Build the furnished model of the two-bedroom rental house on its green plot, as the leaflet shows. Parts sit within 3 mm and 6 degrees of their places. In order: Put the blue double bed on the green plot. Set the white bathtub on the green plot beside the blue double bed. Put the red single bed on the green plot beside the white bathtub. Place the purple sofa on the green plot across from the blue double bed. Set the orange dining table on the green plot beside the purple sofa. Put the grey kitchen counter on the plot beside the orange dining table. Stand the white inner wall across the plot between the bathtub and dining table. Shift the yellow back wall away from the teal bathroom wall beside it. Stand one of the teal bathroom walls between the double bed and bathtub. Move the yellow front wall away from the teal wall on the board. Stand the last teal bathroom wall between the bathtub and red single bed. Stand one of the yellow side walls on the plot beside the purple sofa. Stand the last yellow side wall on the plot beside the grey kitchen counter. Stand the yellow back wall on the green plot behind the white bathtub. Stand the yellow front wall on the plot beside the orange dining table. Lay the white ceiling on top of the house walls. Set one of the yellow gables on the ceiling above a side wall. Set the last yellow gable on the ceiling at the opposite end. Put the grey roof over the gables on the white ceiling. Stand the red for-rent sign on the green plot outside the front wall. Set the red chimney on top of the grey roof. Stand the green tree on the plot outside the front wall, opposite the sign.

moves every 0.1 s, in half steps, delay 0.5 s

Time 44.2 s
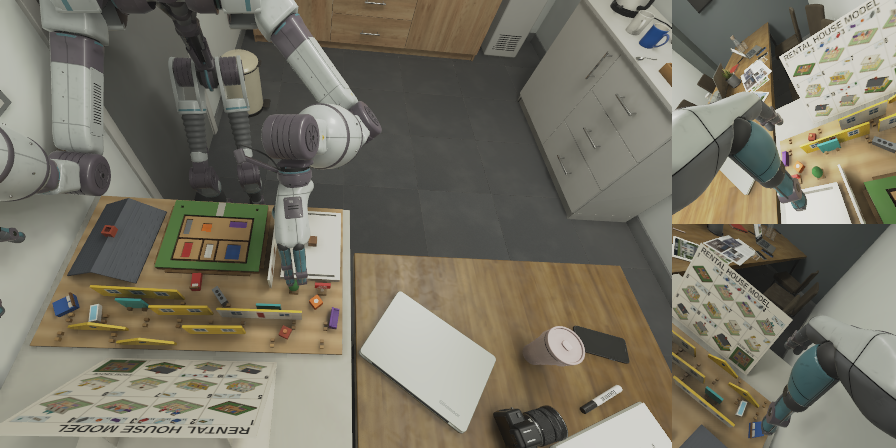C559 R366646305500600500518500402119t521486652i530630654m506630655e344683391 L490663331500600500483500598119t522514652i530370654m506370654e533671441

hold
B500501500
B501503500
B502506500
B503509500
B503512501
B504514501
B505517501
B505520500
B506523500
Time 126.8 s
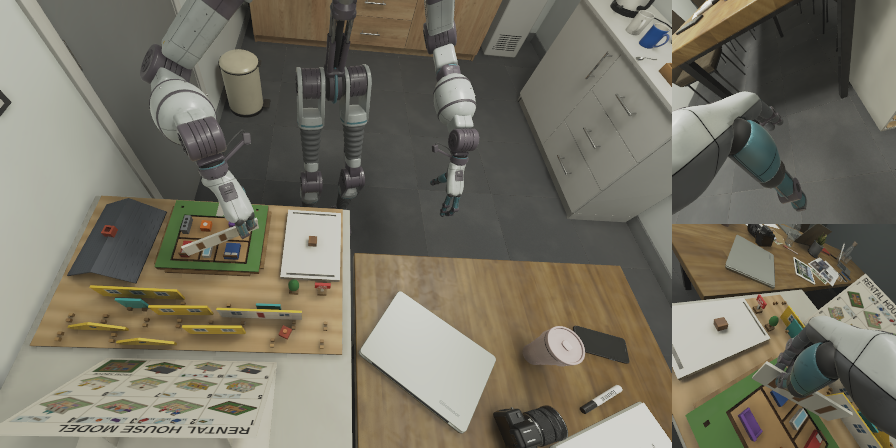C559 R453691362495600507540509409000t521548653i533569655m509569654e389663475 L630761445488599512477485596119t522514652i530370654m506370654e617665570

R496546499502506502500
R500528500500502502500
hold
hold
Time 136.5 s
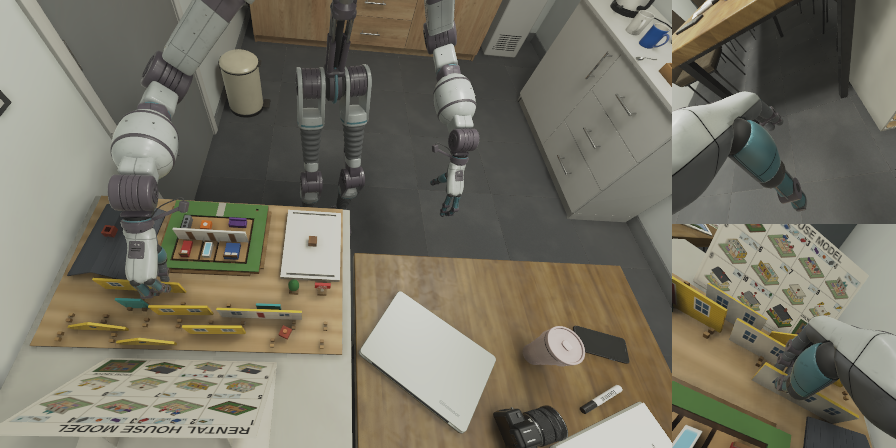C559 R406709325500600492499492400004t521544653i533569655m510569655e388662468 L630761445488598512477485596119t522514652i530370654m506370654e617665570

R500492500t500499500i500502500
R502480500
R502462500
R497434497
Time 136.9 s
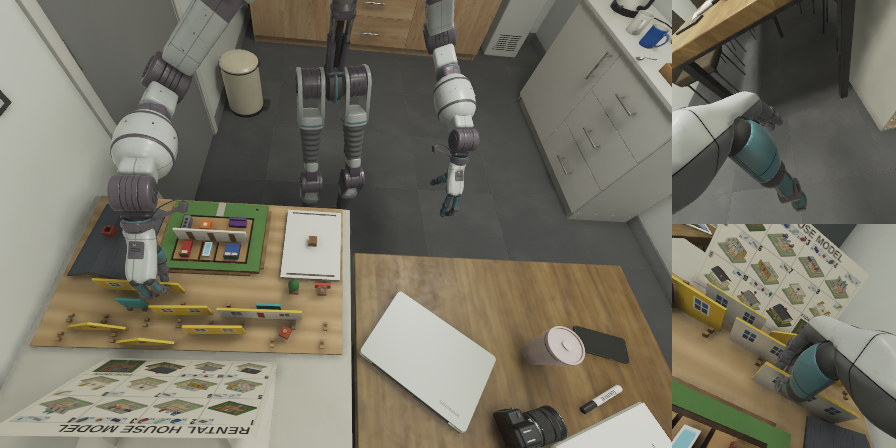C559 R405709325500600491499491400009t521542653i533572655m510572655e388662468 L630761445488599512477485596119t522514652i530370654m506370654e617665570

R487418493
R464442480500498500500
R440484466
R424526456
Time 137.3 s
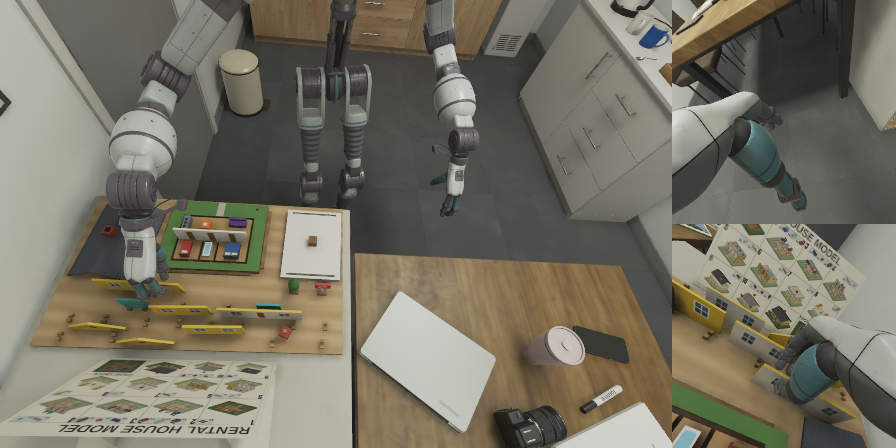C559 R406704325500600491499491400015t521540653i533575655m509576655e387660468 L630761445488599512477485596119t522514652i530370654m506370654e617665570

R424546454
R448548468
R473538484
R491522496
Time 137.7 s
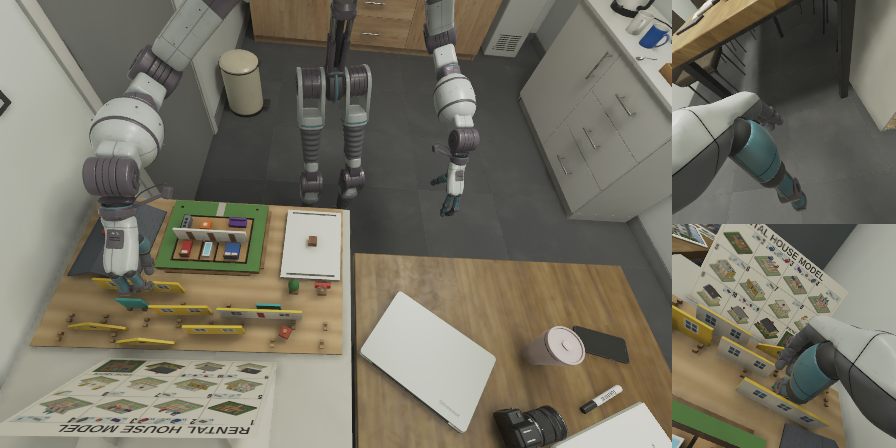C559 R401693322500600491499491400015t521540653i533575655m509576655e383656465 L630761445488599512477485596119t522514652i530370654m506370654e617665570

hold
R500500500
hold
hold
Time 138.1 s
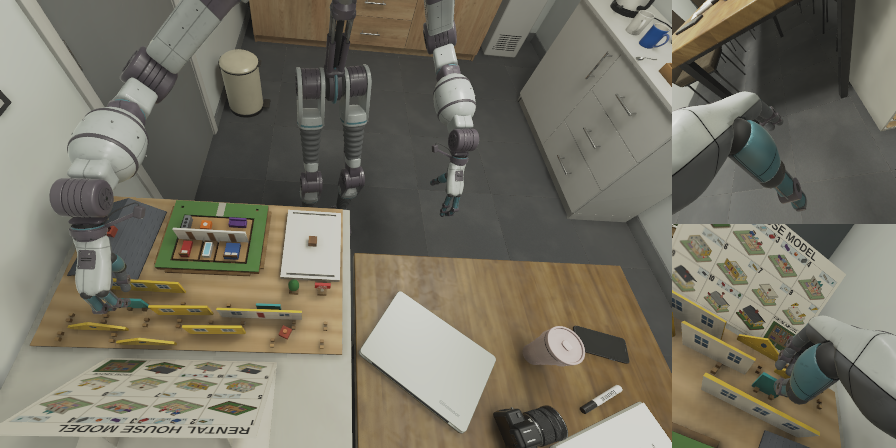C559 R387702314500600492500492400015t521540653i533575655m509576655e383653458 L629761445488598513477485596119t522514652i530370654m506370654e617665570

hold
hold
hold
hold
